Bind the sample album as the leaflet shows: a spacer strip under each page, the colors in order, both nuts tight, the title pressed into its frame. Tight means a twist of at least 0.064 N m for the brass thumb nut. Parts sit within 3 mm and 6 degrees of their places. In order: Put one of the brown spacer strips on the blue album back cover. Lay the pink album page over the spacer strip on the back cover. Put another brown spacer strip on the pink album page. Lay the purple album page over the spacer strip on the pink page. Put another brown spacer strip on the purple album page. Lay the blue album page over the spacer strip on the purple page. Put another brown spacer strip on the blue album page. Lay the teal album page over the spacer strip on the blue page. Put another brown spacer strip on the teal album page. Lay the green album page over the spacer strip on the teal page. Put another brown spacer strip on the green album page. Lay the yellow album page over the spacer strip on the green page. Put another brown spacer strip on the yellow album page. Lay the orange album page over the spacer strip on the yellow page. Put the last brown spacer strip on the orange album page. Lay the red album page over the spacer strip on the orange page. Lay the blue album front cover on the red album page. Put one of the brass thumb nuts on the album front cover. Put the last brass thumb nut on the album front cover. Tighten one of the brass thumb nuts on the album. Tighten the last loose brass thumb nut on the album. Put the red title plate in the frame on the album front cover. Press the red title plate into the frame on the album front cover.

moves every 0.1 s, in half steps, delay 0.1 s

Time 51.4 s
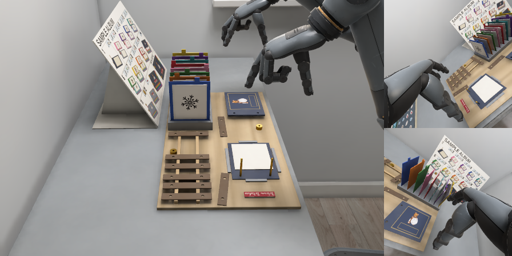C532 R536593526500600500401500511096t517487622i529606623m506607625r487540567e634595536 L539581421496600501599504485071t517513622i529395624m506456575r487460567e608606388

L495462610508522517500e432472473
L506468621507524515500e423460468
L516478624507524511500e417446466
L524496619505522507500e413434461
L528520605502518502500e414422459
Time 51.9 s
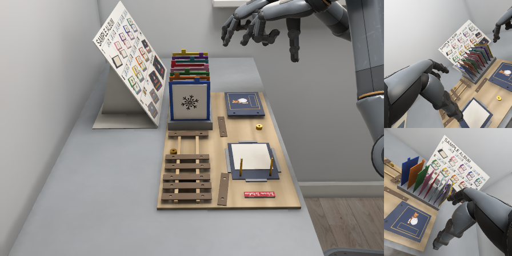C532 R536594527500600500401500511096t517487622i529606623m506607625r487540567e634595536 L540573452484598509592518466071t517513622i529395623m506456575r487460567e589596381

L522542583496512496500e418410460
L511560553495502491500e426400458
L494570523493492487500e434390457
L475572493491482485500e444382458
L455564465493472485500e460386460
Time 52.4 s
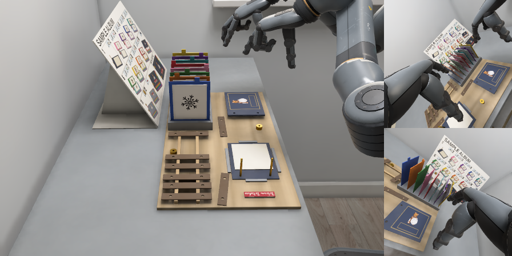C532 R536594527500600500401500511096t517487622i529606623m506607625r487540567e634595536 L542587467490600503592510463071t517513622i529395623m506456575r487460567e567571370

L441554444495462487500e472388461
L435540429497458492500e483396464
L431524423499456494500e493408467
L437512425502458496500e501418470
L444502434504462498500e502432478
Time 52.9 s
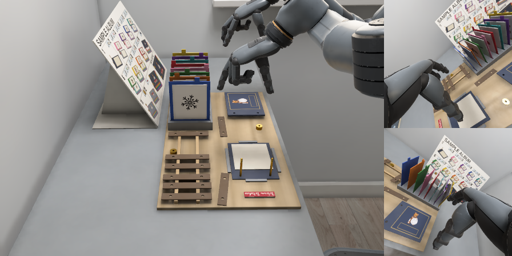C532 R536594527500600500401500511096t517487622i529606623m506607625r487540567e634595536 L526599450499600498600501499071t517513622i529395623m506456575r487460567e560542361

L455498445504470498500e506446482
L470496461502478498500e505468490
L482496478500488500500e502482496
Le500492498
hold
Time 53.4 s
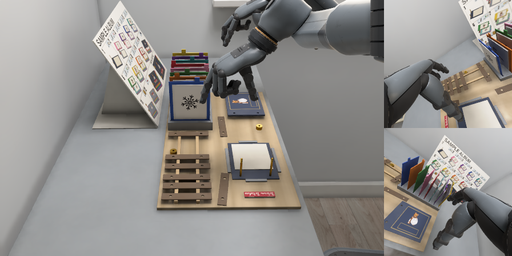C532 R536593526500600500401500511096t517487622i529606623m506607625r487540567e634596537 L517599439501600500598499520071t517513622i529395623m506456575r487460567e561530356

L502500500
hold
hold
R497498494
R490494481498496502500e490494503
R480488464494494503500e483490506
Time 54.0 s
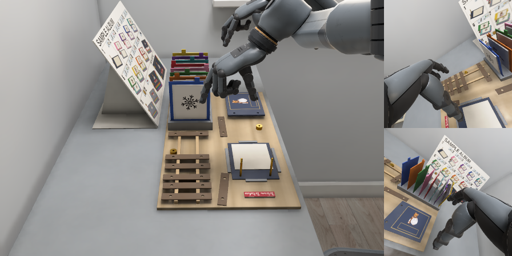C532 R536593526500600500401500511096t517487622i529606623m506607625r487540567e634595536 L518599439500600500598500520071t517513622i529395623m506456575r487460567e561530357

R471482447491490505500e473486509
R465478428489488505500e463480512
R463474412487486505500e454474514
R464470398485484505500e448468515
R469470386484482502500e444460518
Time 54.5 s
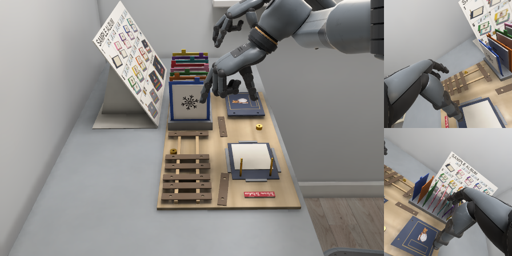C532 R528588509496600492400496501096t517487622i529606623m506607625r487540567e625591539 L518599439500600500598500520071t517513622i529395623m506456575r487460567e561530357

R476472381482482498500e440452518
R484476378480484494500e438444518
R494482381481488490500e440436518
R503490388483490486500e442426516
R510498402486494480500e446418517
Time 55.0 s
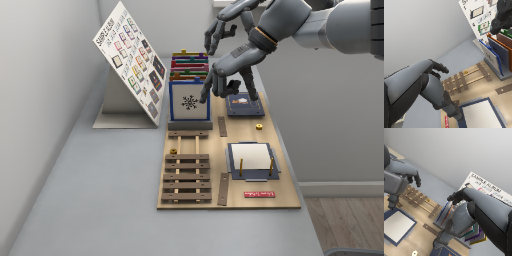C532 R523582477502597477401499487096t517487622i529606623m506607625r487540567e609577544 L518599439500600500598500520071t517513622i529395623m506456575r487460567e561530357

R514506419486502477500e450410515
R514510439489510473500e458406514
R514514461491518471500e469404513
R510516481493528469500e475400510
R508518497497536466500e478404502
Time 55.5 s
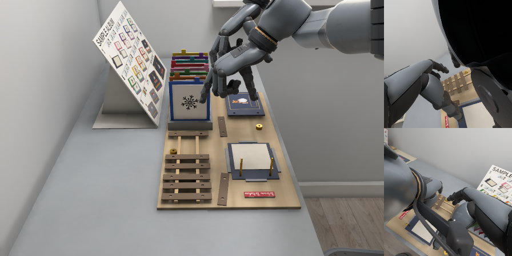C532 R527584457522592467403520490096t517487622i529606623m506607625r487540567e596553547 L518599439500600500598500520071t517513622i529395623m506456575r487460567e561530357

R509522509506546464500e475412489
R508528517518554466500e472420479 Le500498500
R508528525527558471500e467424467
R506522537534562477500e470430463
R503512551540562486500e476428461
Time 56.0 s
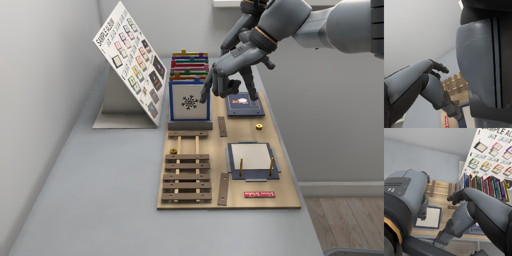C532 R529591460533586462419547535096t517487622i529606623m506607625r487540567e589529543 L518599439500600500598500520071t517513622i529395623m506456575r487460567e561530357

R498500562541562494500e482430462
R495490568540560500500e488434463
R493482572540558504500e492436463
R493474570537554510500e497442468
R493470566535548514500e501448470
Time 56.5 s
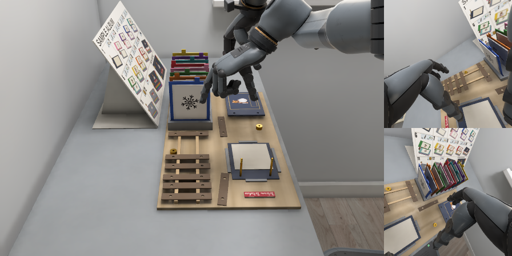C532 R528591477520596479458528586096t517487622i529606623m506607625r487540567e585511534 L518599439500600500598500520071t517513622i529395623m506456575r487460567e561530357

R494466562531542513500e503456474
R495466554527536513500e504462478
R498470544523528512500e504468480
R499474534517522510500e504476484
R500482524511516507500e503484490
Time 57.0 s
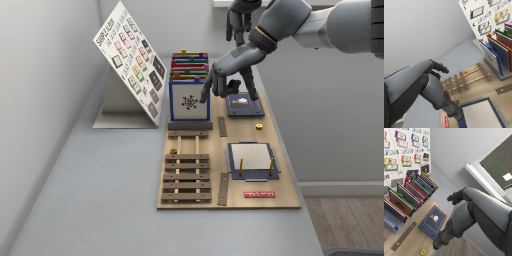C532 R526582494502600501492500600096t517487622i529606623m506607625r487540567e586499528 L518599439500600500598500520071t517513622i529395623m506456575r487460567e561530357

R501490514e501492494
R500496504504502500500
R500500500502500500500
hold
hold
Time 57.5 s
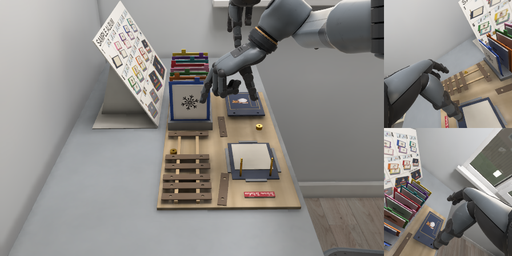C532 R526579498499600506500494600096t517487622i529606623m506607625r487540567e587497526 L518599439500600500598500520071t517513622i529395623m506456575r487460567e561529357

Rt500503501i500497501m500497500
Rt500508502i499492501m500491500
Rt500512502i499489501m500488500
Rt500510501i499488500m500488500
Rt500512500i499489500m500488500
Rt500510500i499488500m500488500
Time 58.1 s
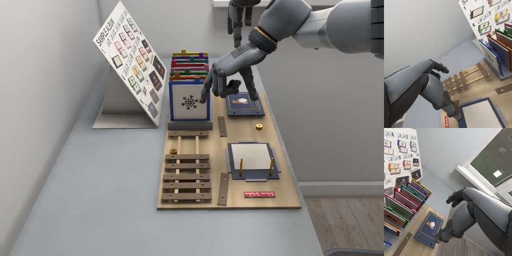C532 R526580497499600506500494600081t517498624i528594625m506596625r487540567e587497526 L518599439500600500598500520071t517513622i529395623m506456575r487460567e561529357

R500500500t500510500i499488500m500488500
Rt500511500i499489500m500488500
Rt500510500i499488500m500488500
Rt500509500i499488500m500488500
Rt500509500i499488500m500488500
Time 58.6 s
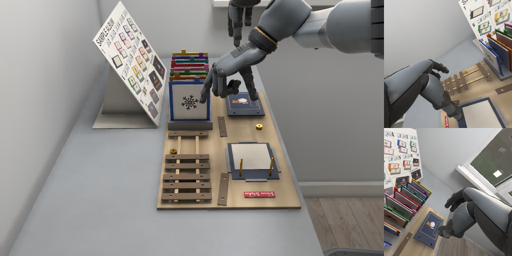C532 R526580498499600506500494600048t517513624i526577625m506577625r487540567e587497526 L518599439500600500598500520071t517513622i529395623m506456575r487460567e561529357

Rt500510500i499487500m500488500
Rt500510500i499494500m500489500
Rt500511500i499494500m500495500
Rt500502499i500497499
Rt500507498i499494499m500496499r500500499
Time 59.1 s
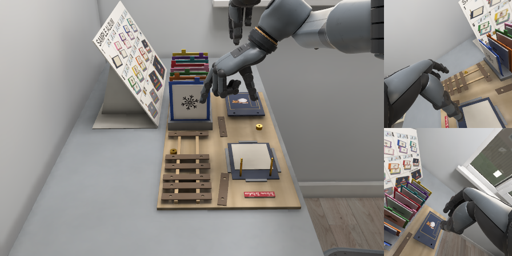C532 R526580497499600506500494600018t517527624i525562625m506561625r487540567e586497526 L518599439500600500598500520071t517513622i529395623m506456575r487460567e561529357

Rt500504500i500499500m500499500r500500501
Rt500506499i500498500m500497499r500500499
R505508511t501511497i500495498m500495498r500500498
R511518527t500501500i500501500m500501500r500500501 Li500501501
R519530548r500500501 L501512512t500494502i499511502
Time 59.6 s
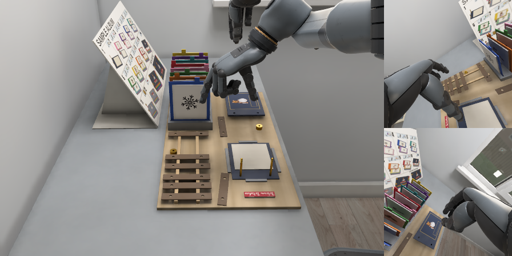C532 R526580498499600506500494600006t517535623i524557624m506558624r487540566e587497527 L518599438500600500598500520071t517513622i529395623m506456575r487460567e561529357

R526540565 L501534532t500489502i499517500
R529546571 L501556550t500488502i499514499
R529548573e532514543 L502572564t500489500i499510493
R529548573e532514539 L501580570t500490495i500510487
R531548571e535528548 L501584570t500491491i499511486
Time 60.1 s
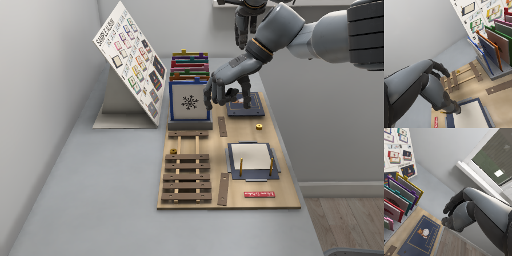C532 R532591515499600506500494600009t517534623i525559624m506560624r487540567e593501538 L518610448501600500598499520050t517500624i527413623m506456575r487460567e558537367

R526544559e530536545 L501582570t500489485i499510490
R520540544 L503582573t500489487i499510496
R510528525 L502576562t500489492i499510499
R503512508 L502566544t500489497i500505500
L500542524t500493499i500505500e509520535
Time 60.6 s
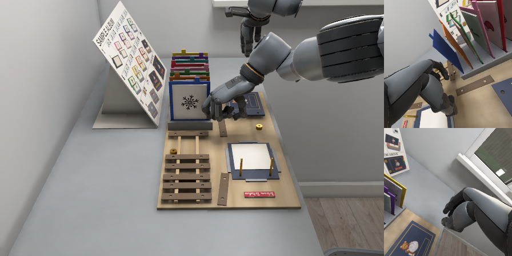C532 R538602529499600506500494600009t517534623i525559625m506560624r487540567e600508547 L518632467501600499598499520024t517483608i526430609m506456575r487460567e558551388

L499518508t500497499e503504514
L500502500
Lt500499500
Lt500497500
L500500500t500499500
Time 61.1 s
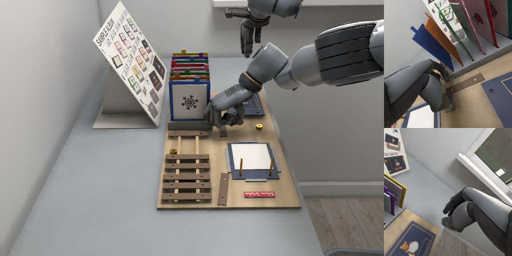C532 R538602529499600506500494600009t517534623i525559625m506560624r487540567e600508547 L518637470500600500598500520015t517477607i526435609m506456575r487460567e559554393

Lt500498499i500503499m500500499r500500499
Lt500498500i500499500m500500501r500500499
Lt500498500i500502499m500500499
Li500498501m500500501r500500501
Lr500500501
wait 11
L500504500
L500508498
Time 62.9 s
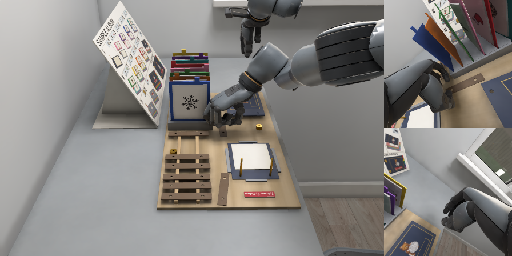C532 R538602529499600506500494600009t517534623i525559625m506560624r487540567e600508547 L518637470500600500598500520011t518473607i526434609m506456575r487460567e559554393

L500510498
L500508498
L500508498
L500510498500498498500
L500510498
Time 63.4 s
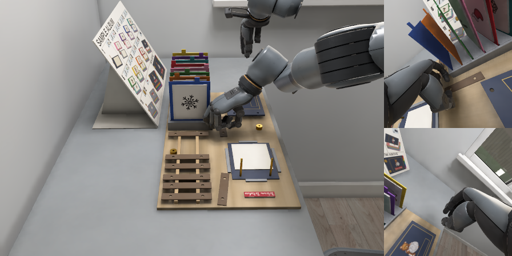C532 R538602529499600506500494600009t517534623i525559625m506560624r487540567e600508547 L518640470500600500598500520011t518473607i526434609m506456575r487460567e560555393

L500508500
L500506500
L500506500
hold
L500504500
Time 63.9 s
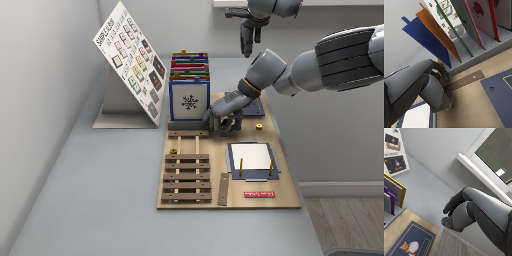C532 R538602529499600506500494600009t517534623i525559625m506560624r487540567e600508547 L518642470501600500598499521011t518473607i526434609m506456575r487460567e560557393

hold
L500502498
L500502498
L500504500
hold
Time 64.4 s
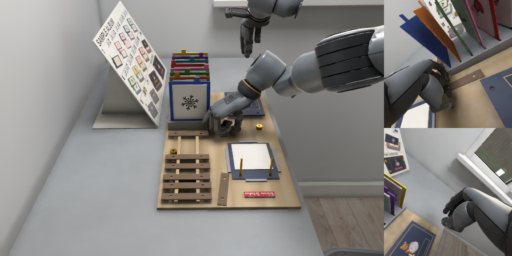C532 R538602529499600506500494600009t517534623i525559625m506560624r487540567e600508547 L518643469501600500598499521011t518473607i526434609m506456575r487460567e560557393

L500500500
hold
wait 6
L502500500t500498501i500503500
Lt500495501i500505500
Lt500496500
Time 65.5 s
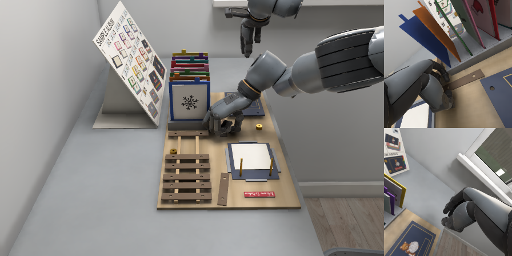C532 R538602529499600506500494600009t517534623i525559625m506560624r487540567e600508547 L518643470501600500598499521010t518472608i526435609m506456575r487460567e560557393

Lt500497500i500505500
Lt500498500i500505500
Lt500502499i500501499
L500502500t500499498i500503498m500500498r500500498
Lt501498498i500503497m500500497r500500497
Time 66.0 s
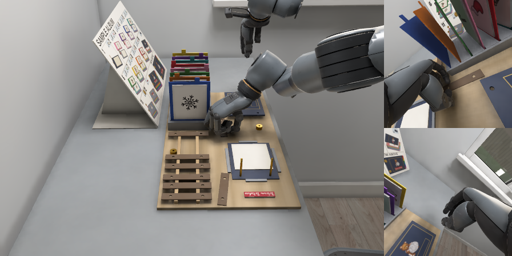C532 R538602529499600506500494600009t517534623i525559625m506560624r487540567e600508547 L518643470501600500598499521006t517471608i525440609m506456575r487460567e560557393

Lt501496498i500504498
L500502500m500500497r500500497
L500502500t500496499m500500497r500500497
Lm500500497
Lm500500497r500500497
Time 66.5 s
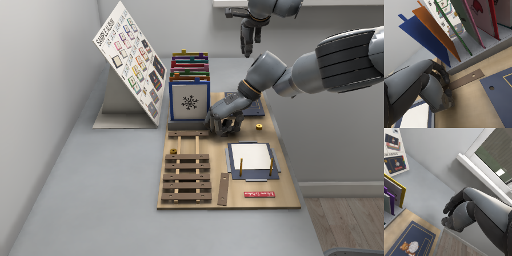C532 R538602528499600506500494600009t517534623i525559625m506560624r487540567e600508547 L518643470501600500598499521006t517471607i525440609m506456570r487460562e561557393

hold
Lm500500497r500500497
hold
Lm500500497r500499498
Lt501495498i500505498
L500498500t501491497i499508496r500498499
R500498504 L500494500t501489496i499510495m500499499
R500492520e515508514 L500486500i499511495m500499499r500499499
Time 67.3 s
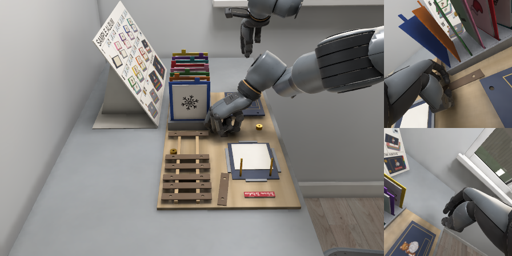C532 R538602529499600506500494600009t517534623i525559625m506560624r487540567e600508547 L518643470501600500598499521006t517470607i525440609m506456565r487458558e560557393

R500486540e530512525 L500478500t502488496
R502478562e543508530 L500460500m500500499
R501474572e548500527 L502438500t502488495i499511494
R502486562 L500416500
R500498542 L500402498500500500500
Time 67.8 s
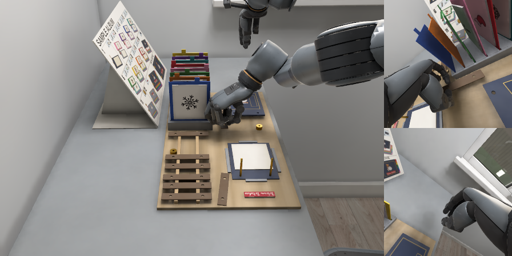C532 R538598541499600506500494600009t517534623i525559625m506560624r487540567e608509553 L518634470501600500598499521006t517470608i525440610m506455564r486457557e559552391

R500502520 L498394498e488442483
L498398496500502500500
L501426486500514500500
L505460472498528500500
L504484464498536500500
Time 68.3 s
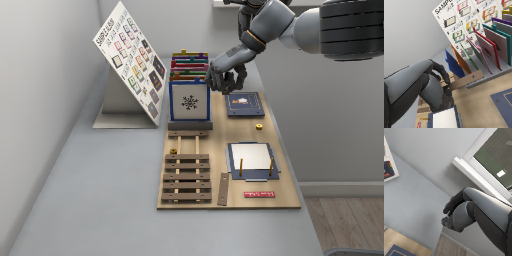C532 R538598547499600506500494600009t517534623i525559625m506560624r487540567e611510554 L518609468501600501599499516006t517470608i525440610m506455564r486457557e556540384

L504496462500538498500
L506500464500536498500
L506502464500536500500e510484441
L506502464500538500500
L506500464500538500500
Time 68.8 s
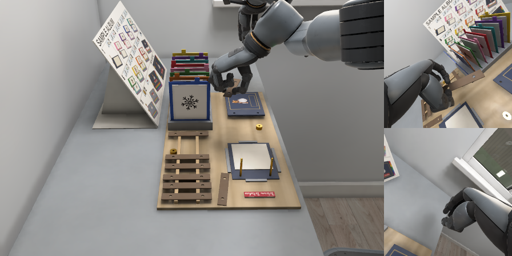C532 R538598546499600506500494600009t517534623i525559625m506560624r487540567e611510554 L519607459501600500598499482006t517470608i525440610m506455564r486457557e558536367

L506500462500536500500
L506500464500536500500
L504500464500536500500
L504500464500536500500e522478456
L506500464500536498500
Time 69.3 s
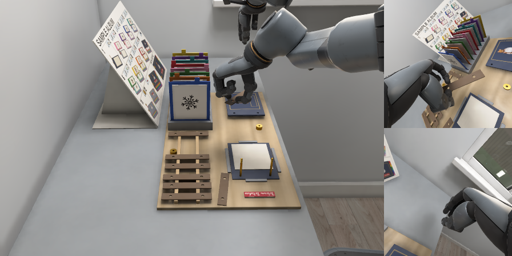C532 R538598546499600506500494600009t517534623i525559625m506560624r487540567e611510554 L521607449500600500586500450006t517470608i525440610m506455564r486457557e563533352

L506500464500536498500
L506500464500538498500
L506500462500538500500
L506500464500536500500
L506500464498536500500
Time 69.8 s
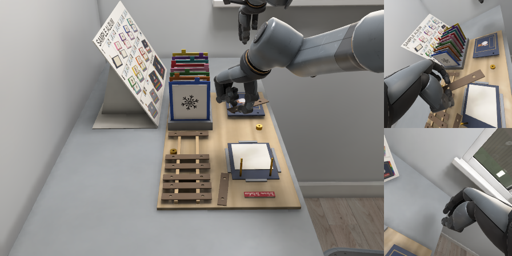C532 R538598546499600506500494600009t517534623i525559625m506560624r487540567e611510554 L522607439500600500564500423006t517470608i525440610m506455564r486457557e569526343

L504500464498538500500e510452497
L504500464500538500500
L504504464500536500500
L505516466498534500500
L505544474498528500500
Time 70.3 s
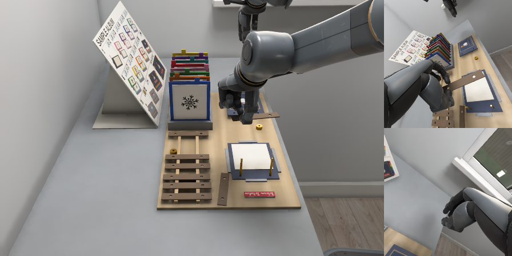C532 R538598546499600506500494600009t517534623i525559625m506560624r487540567e611510554 L524607430500600501534501406006t517470608i525440610m506455564r486457557e573516341

L504576482500520498500e485542507
L503582492500512498500
L500568498
L500538500
hold
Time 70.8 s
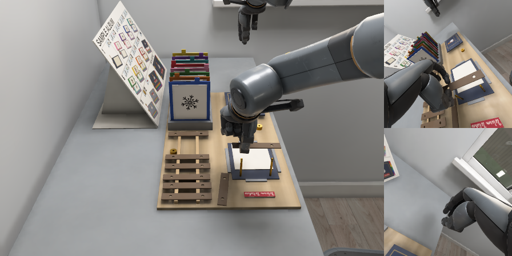C532 R537598546499600506500494600009t517534623i525559625m506560624r487540567e611510554 L524624426501600501519500402006t517470608i525440610m506455564r486457557e570526342

hold
R500500500
L500500500
hold
hold
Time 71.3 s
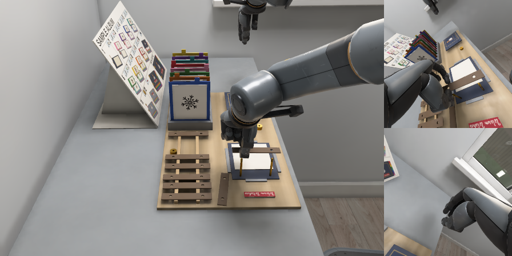C532 R538598546499600506500494600009t517534623i525559625m506560624r487540567e611510554 L525625426501600500519500402006t517470608i525440610m506455564r486457557e569527342

hold
L500500498500500502500
L501502494
L503504492500500504500
L503506492500498504500
L503504492499498506500
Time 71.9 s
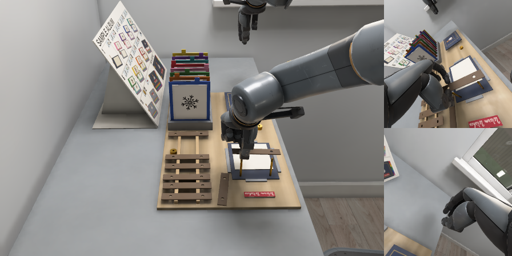C532 R538598546499600506500494600009t517534623i525559625m506560624r487540567e611510554 L525626425499600500519500402006t517470608i525440610m506455564r486457557e570526342

L503504492
L501504492502500504500
L501506492502500504500
L503504494500500504500e500492502
L502504500500500502500
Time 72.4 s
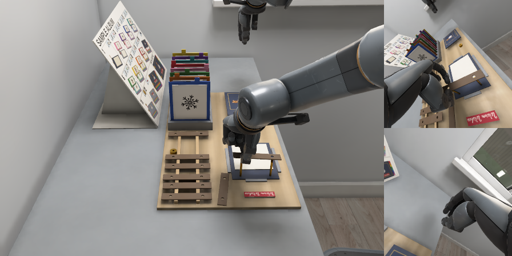C532 R538598546499600506500494600009t517534623i525559625m506560624r487540567e611510554 L525627423495600501520502402006t517470608i525440610m506455564r486457557e571525341

L500504502
L498504500
L498502498
L500502496
hold
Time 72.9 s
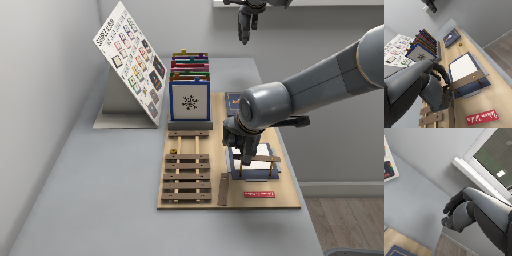C532 R538598546499600506500494600009t517534623i525559625m506560624r487540567e611510554 L525628423494600501520502402006t517470608i525440610m506455564r486457557e570525341

L504502498
hold
L504502502
hold
L498502504
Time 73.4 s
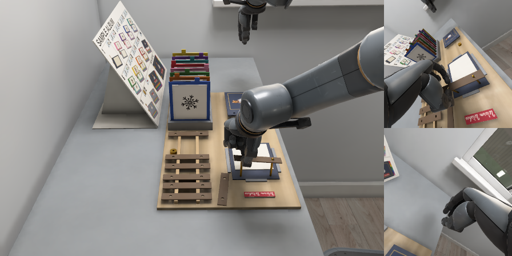C532 R538598546499600506500494600009t517534623i525559625m506560624r487540567e611510554 L525629422494600501520502402006t517470608i525440610m506455564r486457557e571525341

hold
L496500500
L498500498
L498502496
L502502496
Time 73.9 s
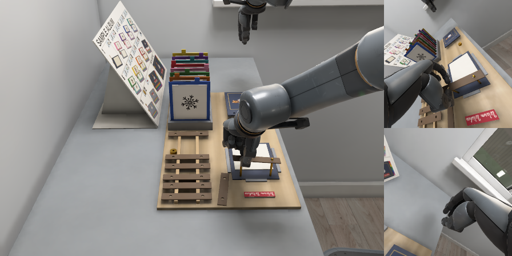C532 R538598546499600506500494600009t517534623i525559625m506560624r487540567e611510554 L525629423494600500520502402006t517470608i525440610m506455564r486457557e570525342

hold
L504502500
hold
L500504502500500498500
L498506502501500494500
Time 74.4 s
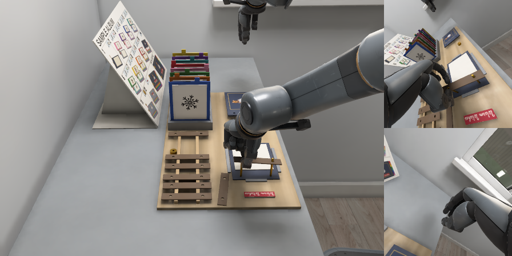C532 R538598546499600506500494600009t517534623i525559625m506560624r487540567e611510554 L525630422494600500520502402006t517470608i525440610m506455564r486457557e570526341

L498508500499500492500e493504509
L498508500499500492500e495508506
L500506500501500492500e498510502
L500504500500500496500
hold
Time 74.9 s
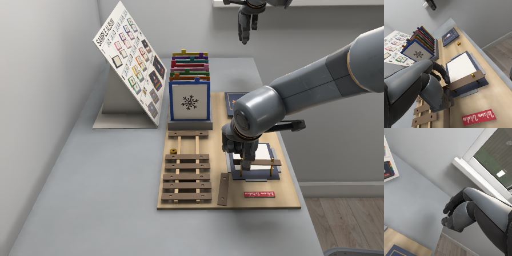C532 R538598546499600506500494600009t517534623i525559625m506560624r487540567e611510554 L525632422500600501520501402006t517470608i525440610m506455564r486457557e569528343

hold
hold
Lt501494498i499506497
Lt500501500i500501500
Li500499500
Lt500502500i500498500
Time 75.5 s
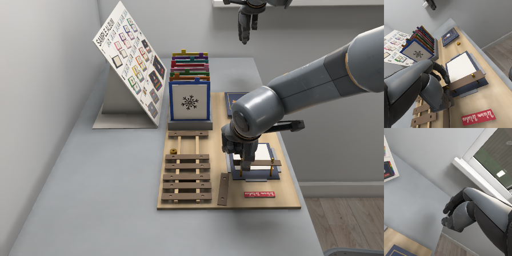C532 R538598546499600506500494600009t517534623i525559625m506560624r487540567e611510554 L525632422501600500520500402006t517470608i525441610m506455564r486457557e569528343

Lt500503500i500497500
Lt500504500i500494500m500501505r500501504
Lt500502499m500502507r500501505
Lt500500499i500497499m500501508r500501505
Lm500500506r500501505
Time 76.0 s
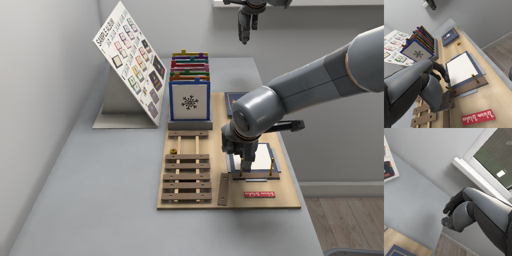C532 R538598546499600506500494600009t517534623i525559625m506560624r487540567e611510554 L525632422501600500520500402012t517474608i526435610m506456567r487458560e569528343

Lm500499504r500501505
R493496487 Lm500499503
R483492468 Lm500500502
R469488445 L500496500r500500501
R457484425e442490462 L498492500
